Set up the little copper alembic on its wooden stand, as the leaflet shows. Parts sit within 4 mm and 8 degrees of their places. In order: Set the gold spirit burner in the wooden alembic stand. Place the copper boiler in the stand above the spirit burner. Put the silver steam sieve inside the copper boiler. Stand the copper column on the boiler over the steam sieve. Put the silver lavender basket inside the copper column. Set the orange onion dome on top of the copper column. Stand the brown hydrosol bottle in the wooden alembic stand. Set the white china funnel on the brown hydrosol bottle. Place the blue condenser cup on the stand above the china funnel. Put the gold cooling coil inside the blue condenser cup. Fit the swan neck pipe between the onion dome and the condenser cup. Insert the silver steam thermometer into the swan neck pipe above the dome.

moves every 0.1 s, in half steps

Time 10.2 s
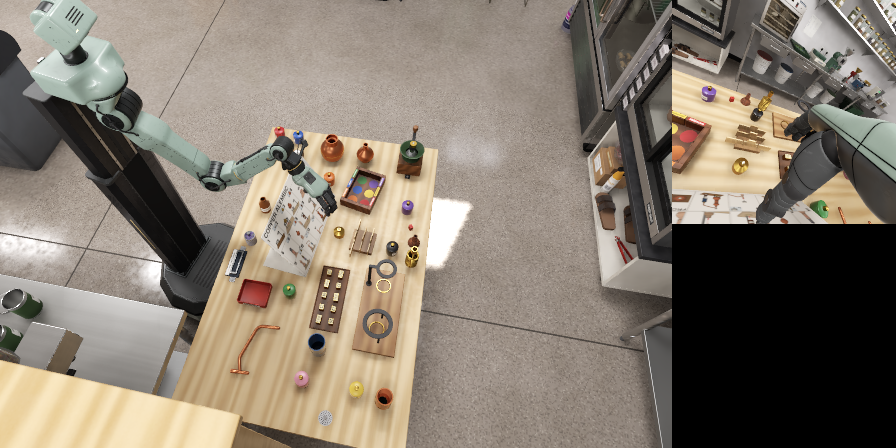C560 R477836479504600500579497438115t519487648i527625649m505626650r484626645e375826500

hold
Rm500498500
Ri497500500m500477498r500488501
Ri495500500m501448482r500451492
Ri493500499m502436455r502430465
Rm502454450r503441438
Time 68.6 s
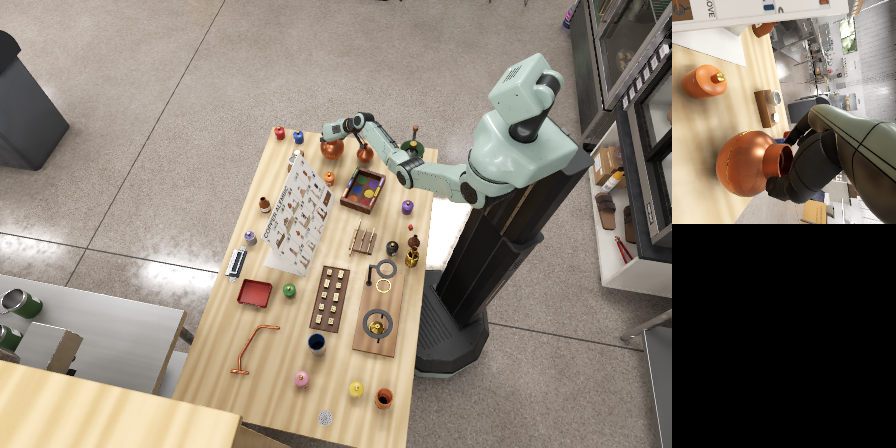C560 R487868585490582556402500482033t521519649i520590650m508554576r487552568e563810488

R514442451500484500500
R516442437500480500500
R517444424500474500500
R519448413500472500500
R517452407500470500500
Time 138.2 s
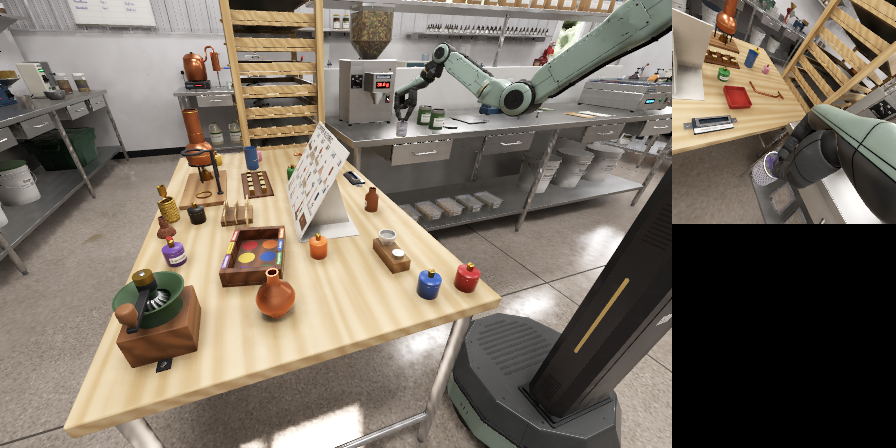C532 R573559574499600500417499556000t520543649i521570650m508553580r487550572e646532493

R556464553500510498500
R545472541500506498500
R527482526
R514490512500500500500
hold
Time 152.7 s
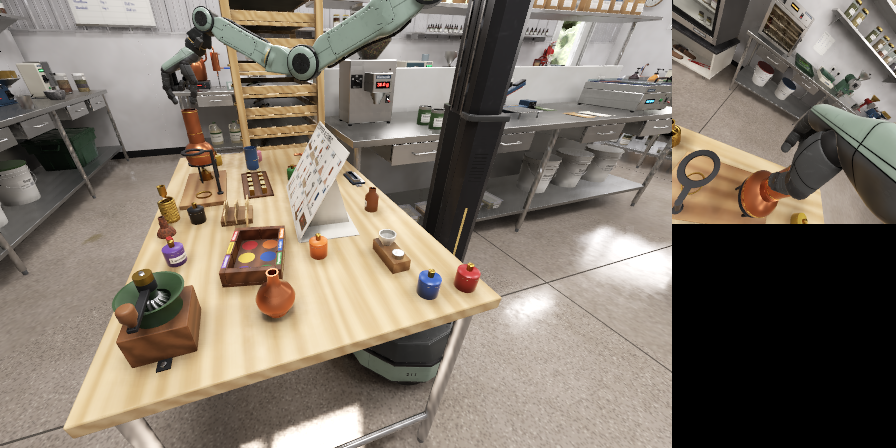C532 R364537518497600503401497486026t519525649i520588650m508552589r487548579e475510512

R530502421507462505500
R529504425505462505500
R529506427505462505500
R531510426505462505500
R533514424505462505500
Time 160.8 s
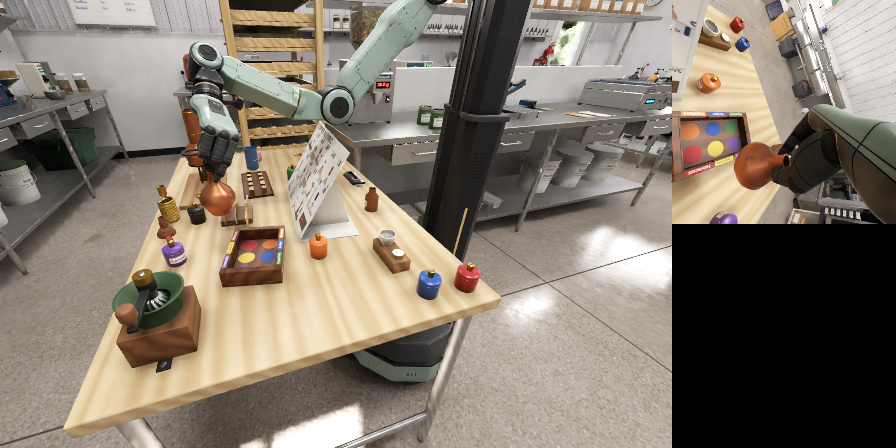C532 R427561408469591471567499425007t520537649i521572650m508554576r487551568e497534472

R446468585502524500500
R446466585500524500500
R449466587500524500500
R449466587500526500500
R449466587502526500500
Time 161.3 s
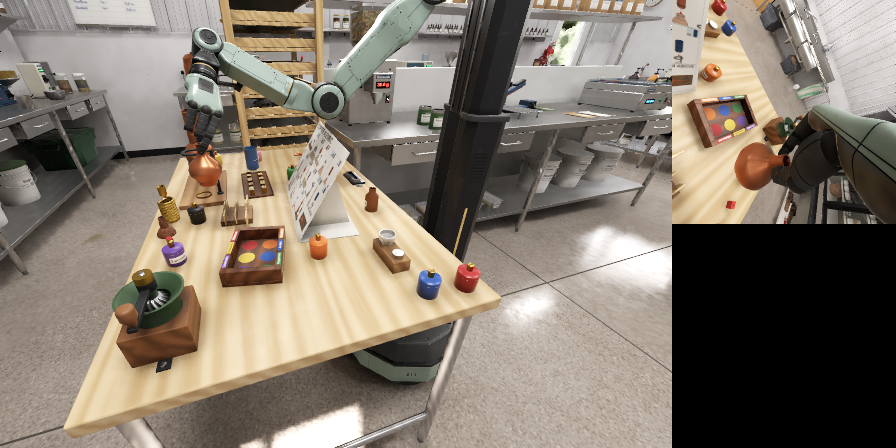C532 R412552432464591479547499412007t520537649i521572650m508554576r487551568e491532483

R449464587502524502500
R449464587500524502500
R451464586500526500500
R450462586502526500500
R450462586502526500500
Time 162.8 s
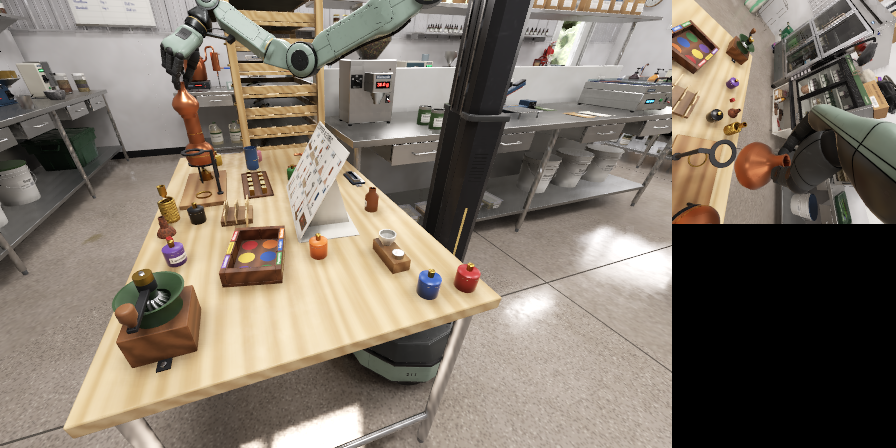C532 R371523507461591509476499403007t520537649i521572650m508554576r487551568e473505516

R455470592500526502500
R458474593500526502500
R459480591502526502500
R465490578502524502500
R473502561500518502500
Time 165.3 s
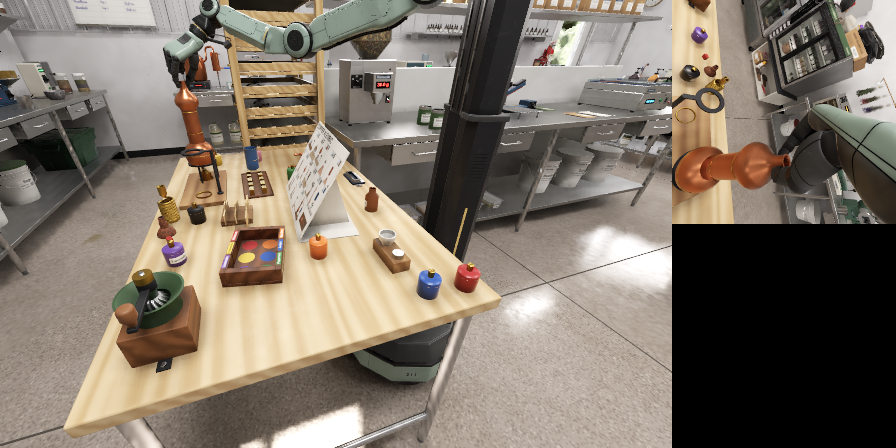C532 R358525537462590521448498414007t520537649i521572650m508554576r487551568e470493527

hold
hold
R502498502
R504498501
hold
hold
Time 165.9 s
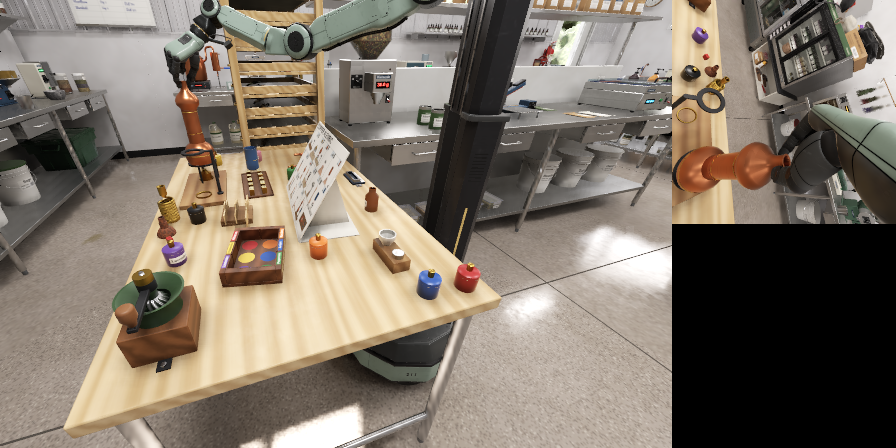C532 R358525537462590521448498414007t520537649i521572650m508554576r487551568e471494527

hold
Rt500508498i501492498r500501500
R502496498t501500500i500499500r500500501
R504490497t500499500i500501500r500499500
R504484497r500499500
R504480499t499500500i500501500
R506478497t500499500
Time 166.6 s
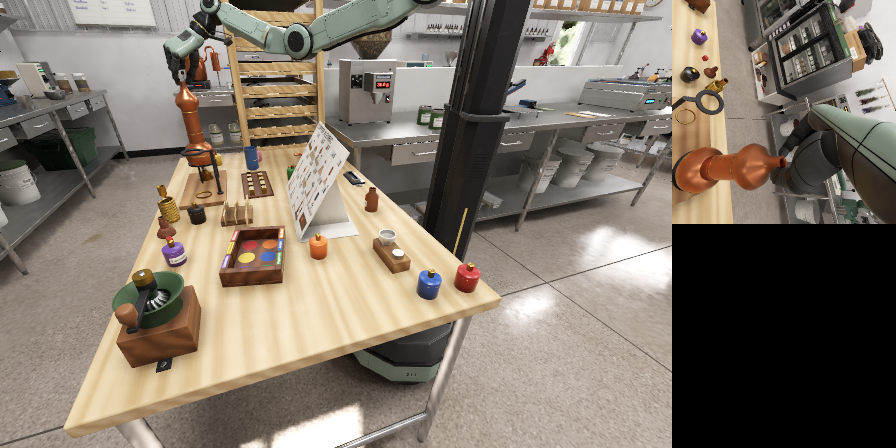C532 R359522536461590521448498414011t520534649i521575650m508554576r487550568e471494527

R506474497t500495499i499504499m500500501
R506472497t500493500i499510499m500499506r500499505
R504476497t500495500i499508500m500499505r500499506
R502482500t500498500m499499509r500500508
R502490500r500499507
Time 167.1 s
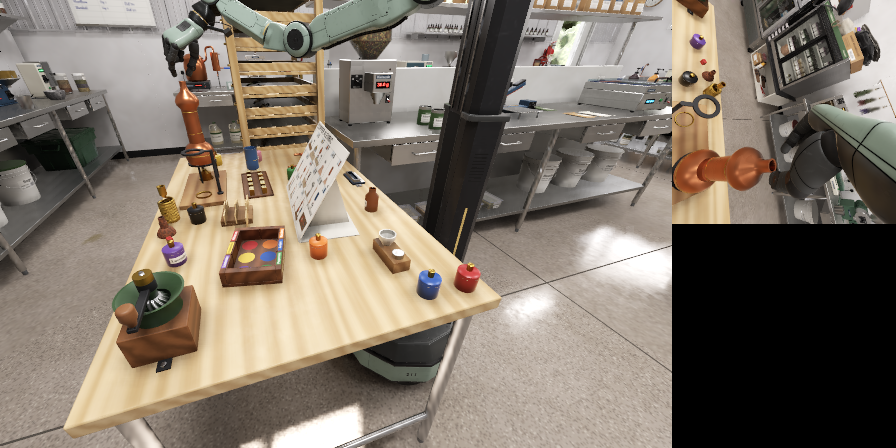C532 R360516536461590521448498414020t519529649i520584650m508552583r487549574e470492527

Rm500500506
Rr500499503
Rm500501502
hold
Rm500500501 B497500503
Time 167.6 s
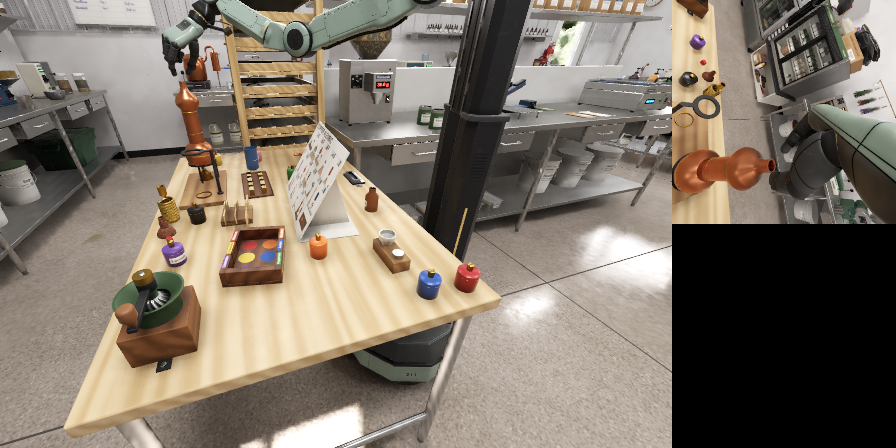C532 R360516536462590521448498414020t519529648i520584650m508553589r487548579e470492527

Rm500500501 B492500508
B485500514
B479500519
B473499524
R504496498 B468499529
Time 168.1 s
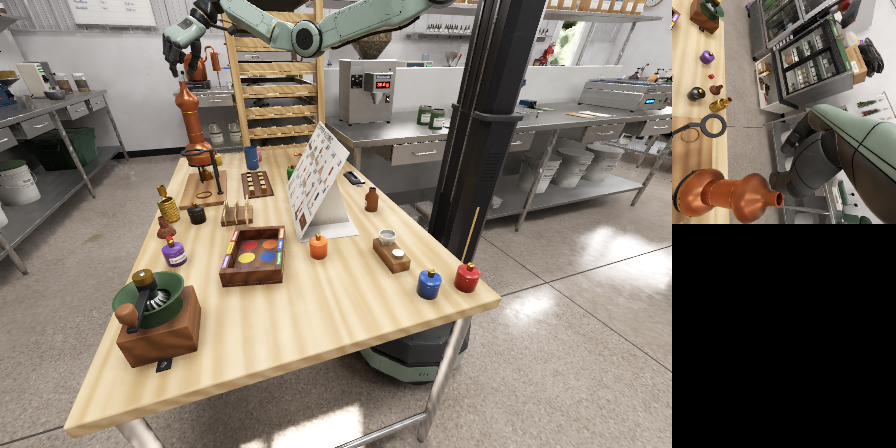C532 R369516520460590518455498411020t519529648i520584650m508552590r487548580e478492521

R502498496 B463499533
B459499537
B454498542
R502498500 B450498546
B446498548
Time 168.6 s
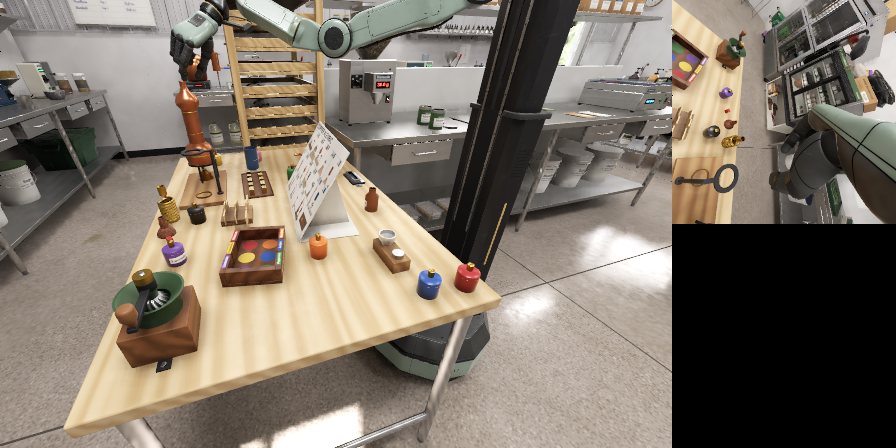C532 R392516488458590512469498405020t519529648i520584650m508552590r487548580e499492506

R502498500 B443497551
B441497554
B439497554
B437497555
B436496558
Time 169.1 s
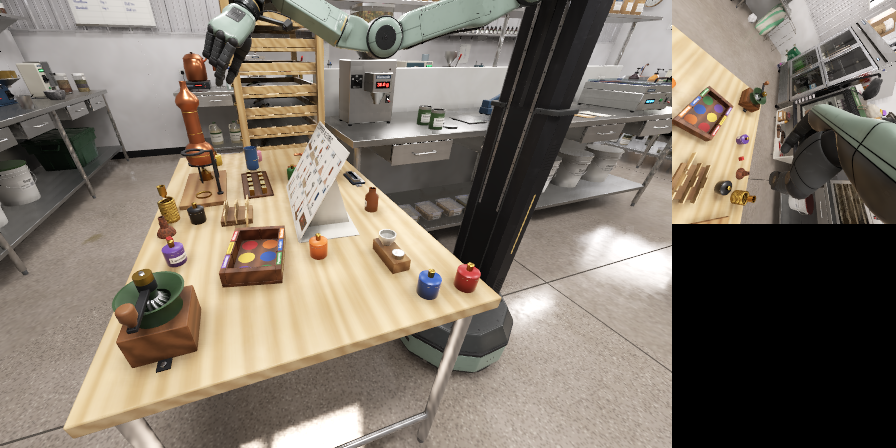C532 R432516451456590503490498401020t519529648i520584650m508552590r487548580e532492492

R502498501 B436496559
R503498499500498500500 B436496556
B437496555
B438496554
B440497552
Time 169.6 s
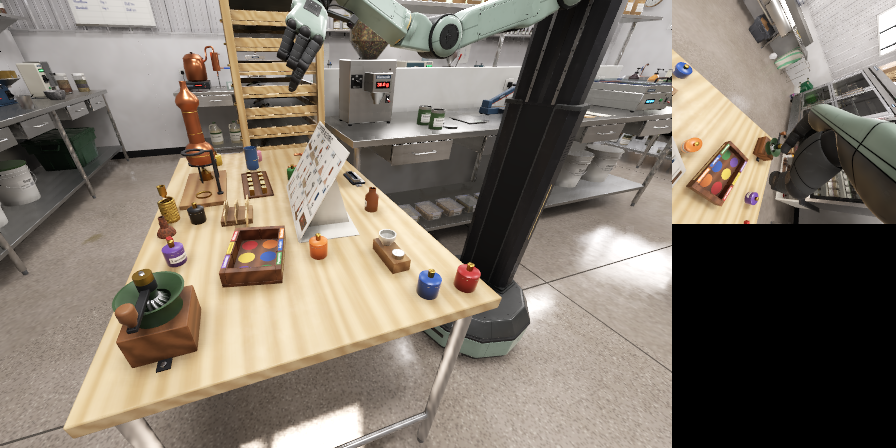C532 R481516422457590493513498401020t519529648i520584650m508552590r487548580e569492484

B442497550
B446497549
B449497546
R497502500 B453498541
B457498537
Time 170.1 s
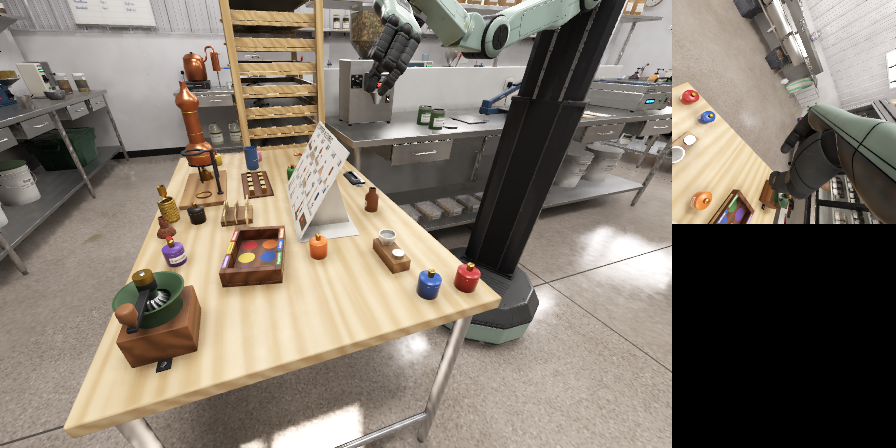C532 R524515408459590485530498405020t519529648i520584650m508552590r487548580e601492485

B462498533
R497502500 B467498529
B473499523
B479499517
R494502500 B484499513
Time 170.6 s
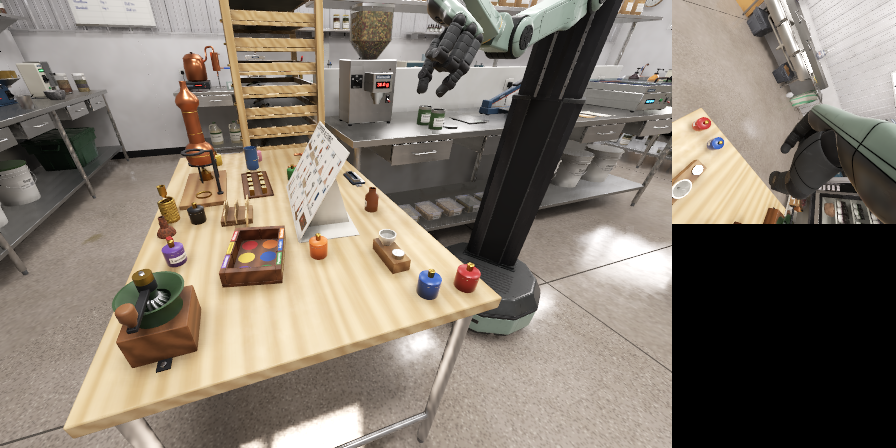C532 R549515404461590481540498408020t519529648i520584650m508552590r487548580e619492488

B490499509
B496499504
hold
hold
hold
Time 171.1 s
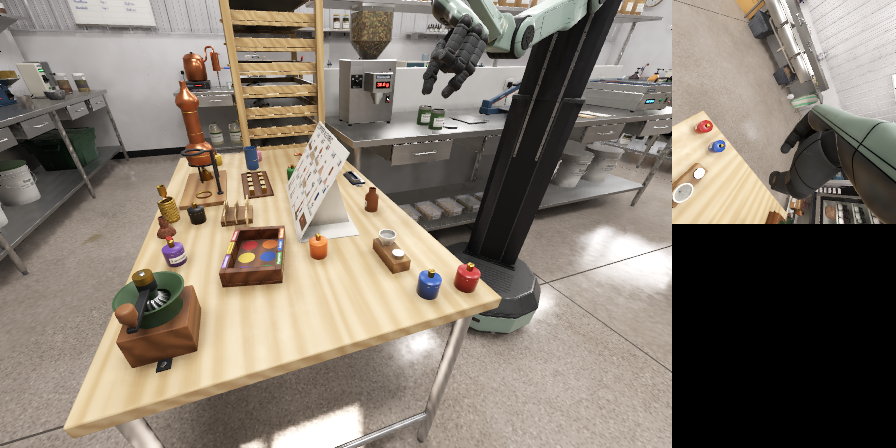C532 R550516404461590481540498408020t519529648i520584650m508552590r487548580e622492489

R501498501500502500500
hold
R501500501500500500500
hold
hold
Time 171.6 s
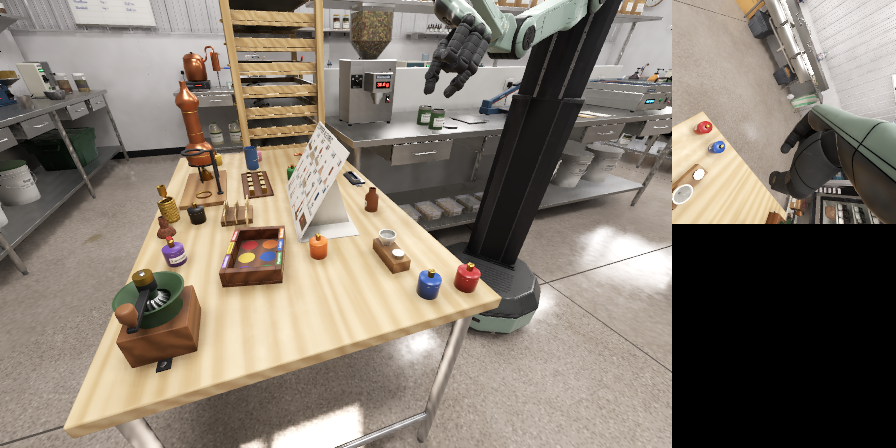C532 R551516404461590481540498408020t519529648i520584650m508552590r487548580e622492489

hold
R500512514499504499500t500498501i500501500 B500500500
R497528528499510496500t500495501i500505500
R494540537500518492500t500492500i499508500
R492540538499528487500t500492500i499508500
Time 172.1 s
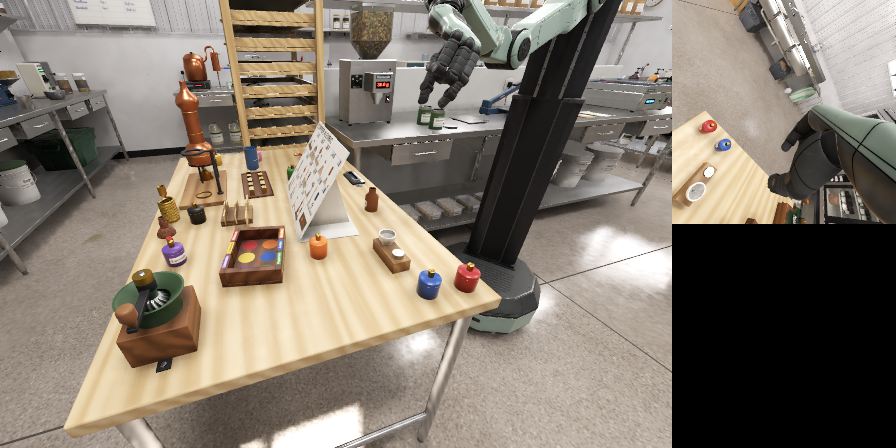C532 R550522410463592484530496405029t519523649i520590650m508553590r487548580e623499492

R492538535497534486500
R495532530495534486500
R495530527495534486500
R495530527495534486500
R494528528493534487500
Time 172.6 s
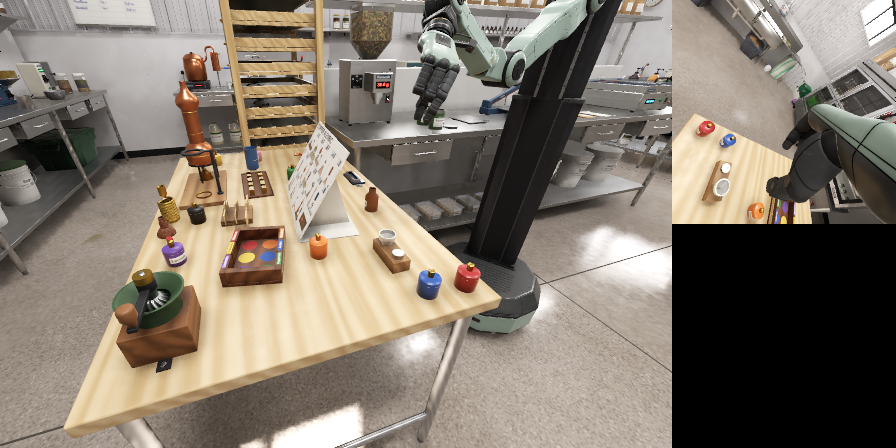C532 R549531419473596490496489401035t519519649i519593650m508553590r487548580e627511497

R494528528492534489500
R494530531492534489500
R494530531490534487500
R495530530489534489500
R495532532490534490500
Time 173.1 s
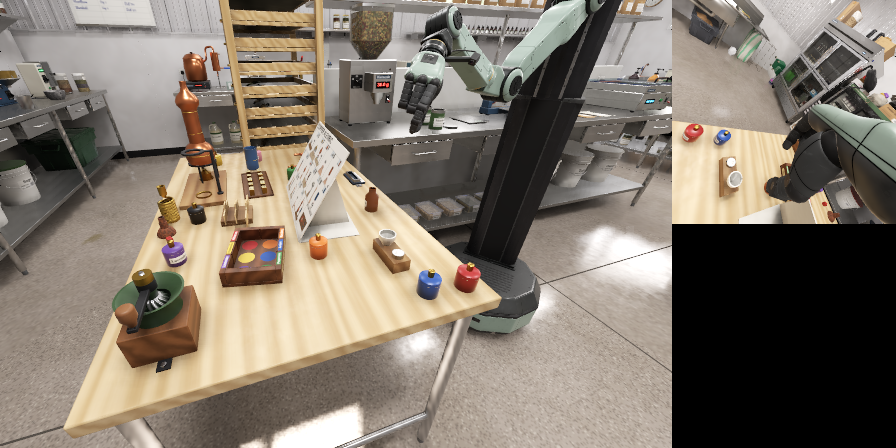C532 R548540427481597488463482409035t519519649i519593650m508553590r487548580e632523504

R495534532490534490500
R494534534489534489500
R494532534487534490500
R495532532489534491500
R497532534489534491500
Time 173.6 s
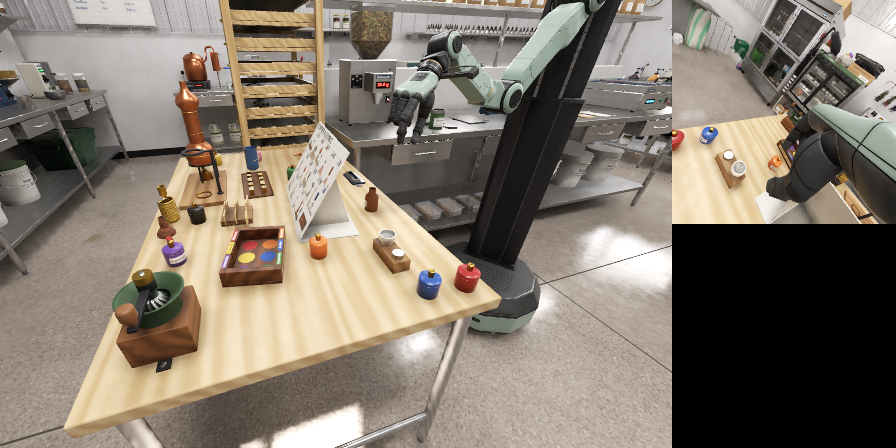C532 R546549436486598483433478429035t519519649i519593650m508553590r487548580e639533510

R497532534487532490500
R497532534487532490500
R495532535489534491500
R497532537489534491500
R498532535486534491500
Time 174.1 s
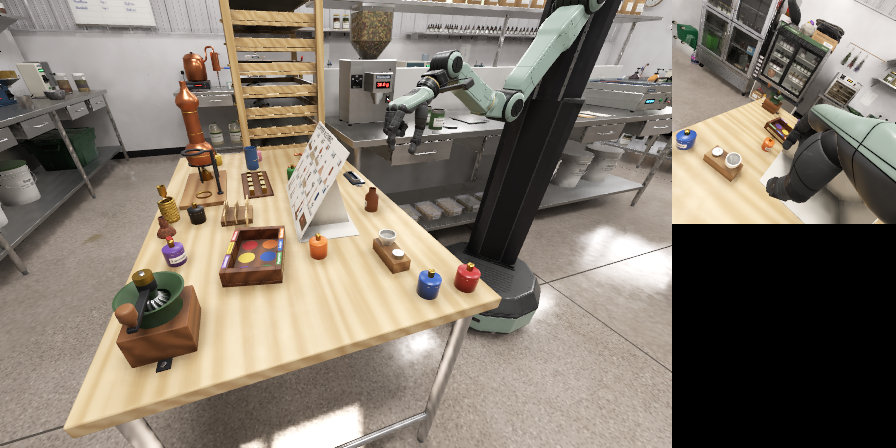C532 R545557446488596475413478457035t519519649i519593650m508553590r487548580e646540516

R499532534486534491500
R498530535486534491500
R498532535486532494500
R498534535486532494500
R498534535486534494500
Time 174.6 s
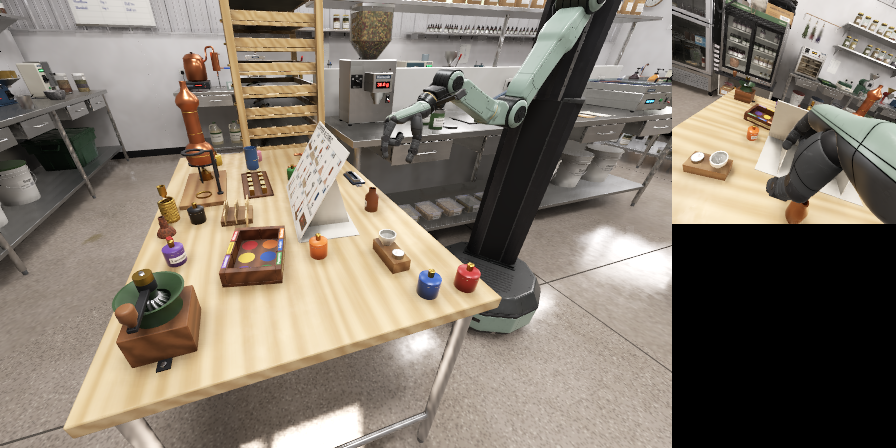C532 R545566455485593465402481490035t519519649i519593650m508553590r487548580e653547521

R497534537486534494500
R498536538483534494500
R498534538483534494500
R498534538485532496500
R501534538484532498500
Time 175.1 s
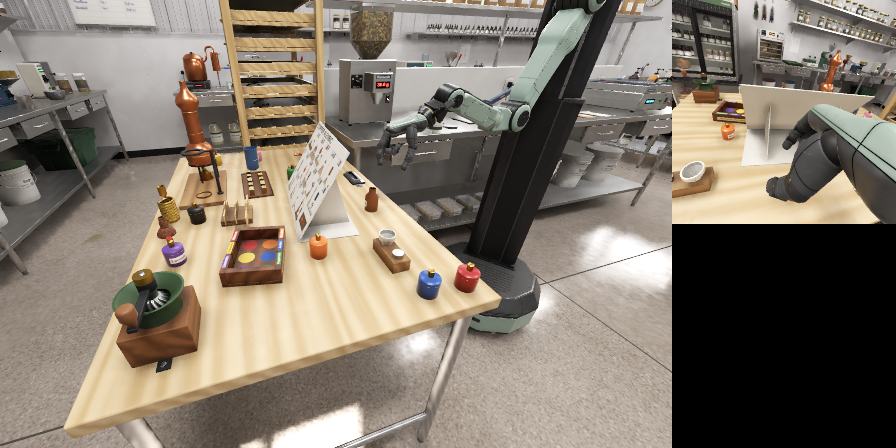C532 R544576465478587456404487524035t519519649i519593650m508553590r487548580e660551525

R501536538483534500500
R502534540483534500500
R502532540483532500500
R504534541482532501500
R502534540482534504500
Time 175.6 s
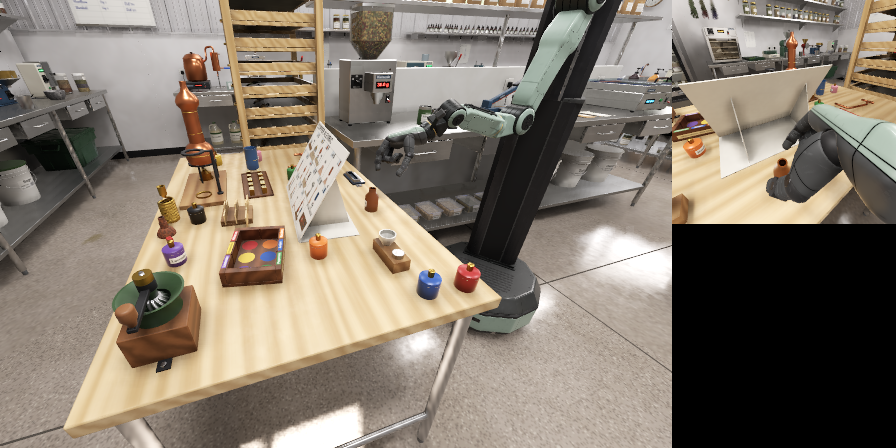C532 R544585476463579451416494554035t519519649i519593650m508553590r487548580e668555529

R502534540483534505500
R501532535483530505500
R501534533486528505500
R495532524489524505500
R494530514491520506500
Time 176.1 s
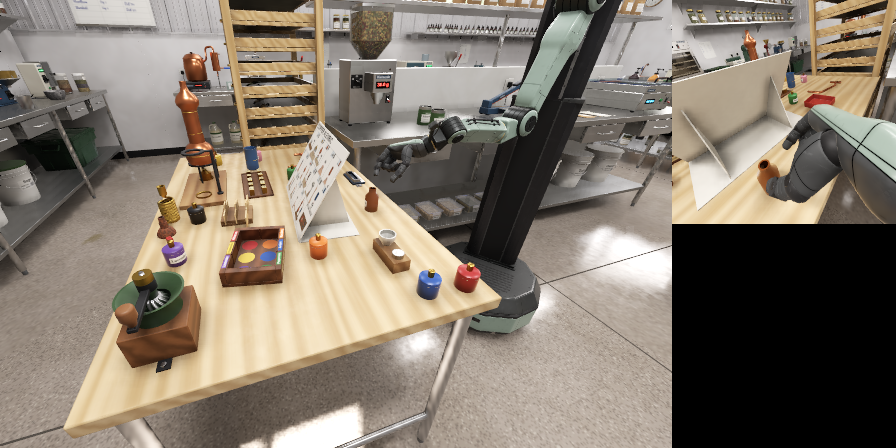C532 R542593485446570453434499575035t519519649i519593650m508553590r487548580e672556531

R491522506494512503500
R493516498
R494508497500502500500
hold
R500498500
hold
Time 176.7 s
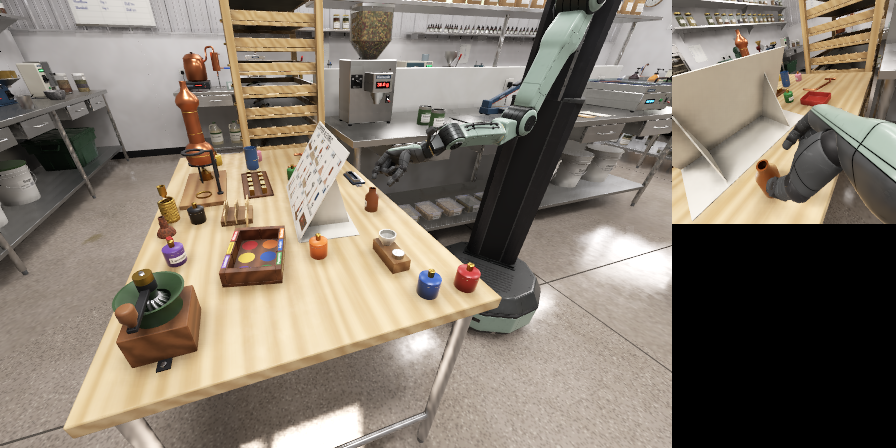C532 R541596485443568454437500577035t519519649i519593650m508553590r487548580e671556530

hold
R492504494t500504500i500497500
R483510488t500508500i500494500
R475516480
R472522477t500505500i500494500
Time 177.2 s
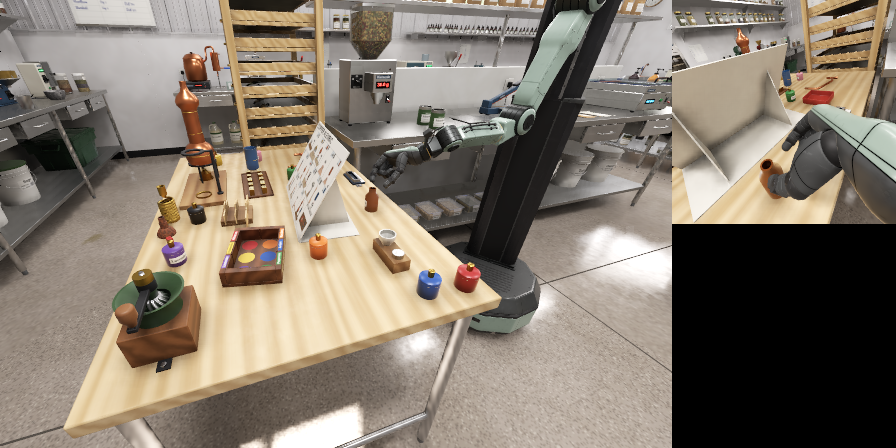C532 R538598482443568454437500577026t519525649i519589650m508553590r487548580e667554528

R472522477t500504499i500495499m500500499
R478522483t500501500i500497500m499500500
R486516488i500499500m499500500
R493508496m500500501
R499502499499500501500
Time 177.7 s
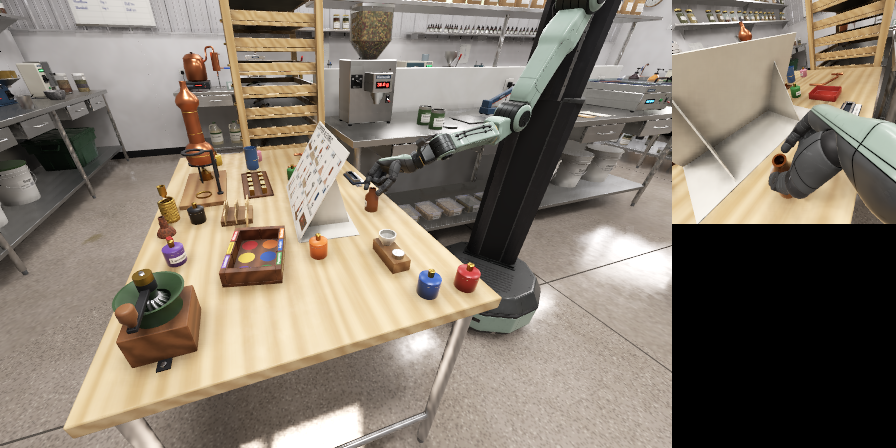C532 R532603478443568454437500577022t519527649i520585650m507552589r487548580e660551524

hold
hold
hold
Rt500505500i500496500
Rt500506500i501494500
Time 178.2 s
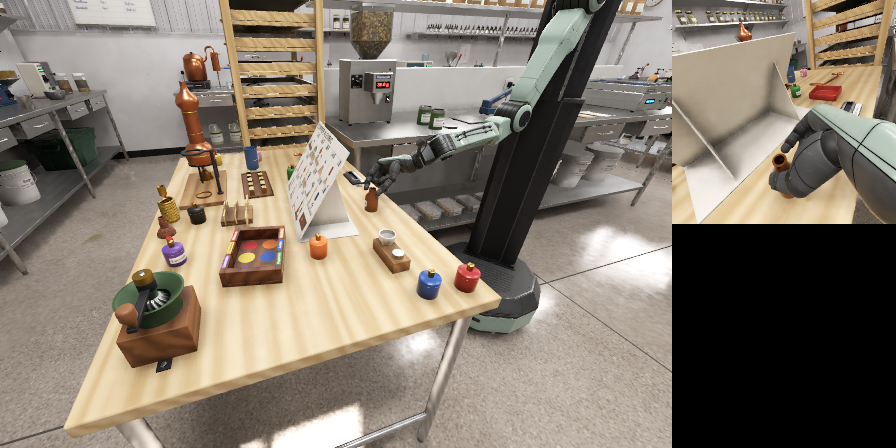C532 R532603478443568453437500577019t519530649i520583650m508552590r487548580e660551524

Rt500506500i501494500
Rt500506500i501494500
Rt500505500i500494500
Rt500505500i500494500
Rt500501499i500498499
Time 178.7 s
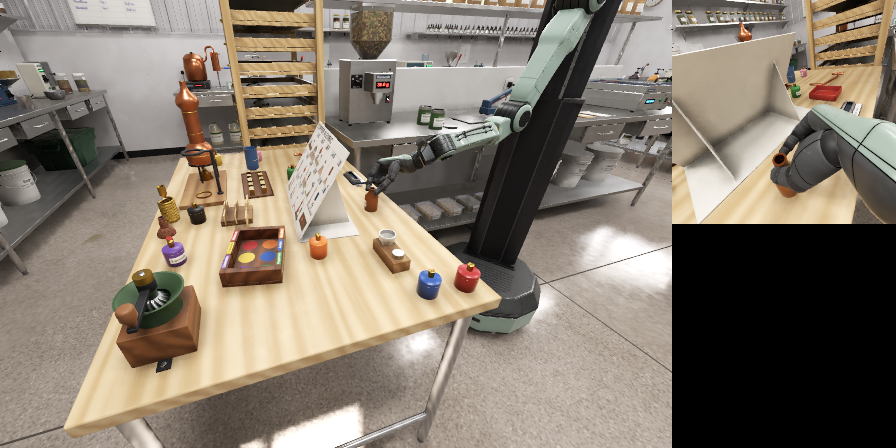C532 R532603478443568453437500577009t519535650i521576651m508552590r487548580e660551524

Rt500505498i501496498m500500499r500500499
Rt500509497i501492497m500500496r500500497
Rt501512497i502490497r500500496
Rm500500496r500500496
Rm500500496r500500496
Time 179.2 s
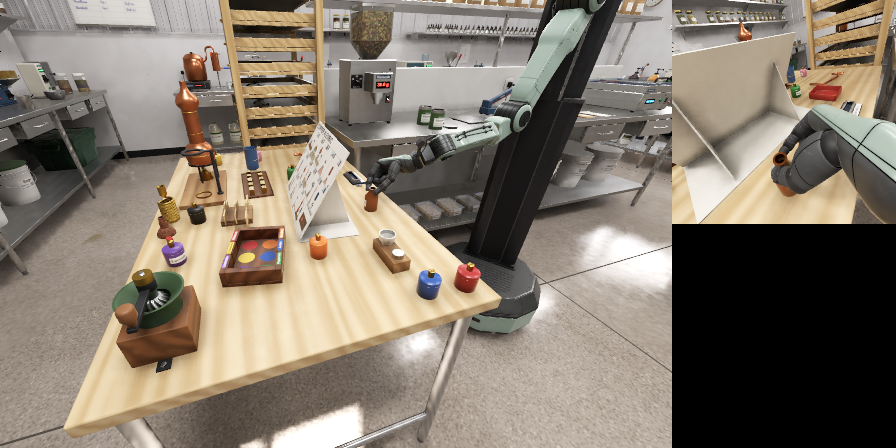C532 R532603478443568453437500577008t519537648i521575650m508553585r487548575e660551524

Rm500500496r500500497
Rm500500496r500501497
Rm500500496r500501497
R500494500
R500486500i501490498m500500497r500501497
